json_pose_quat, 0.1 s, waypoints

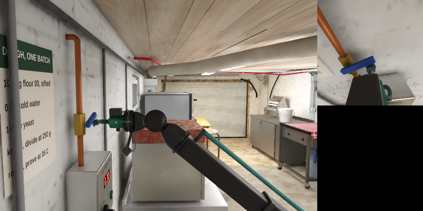R 165 1001 1597, 0 100 0, 100 0 0, 40. Camera -608 809 1713, 100 -1 -9, -1 -100 0
{"arm": {"position": [0.165, 1.001, 1.597], "rotation": [0.499, -0.500, -0.502, -0.499], "gripper": 0.040}}

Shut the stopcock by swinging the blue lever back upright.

{"arm": {"position": [0.152, 1.000, 1.637], "rotation": [0.501, -0.501, -0.500, -0.498]}}
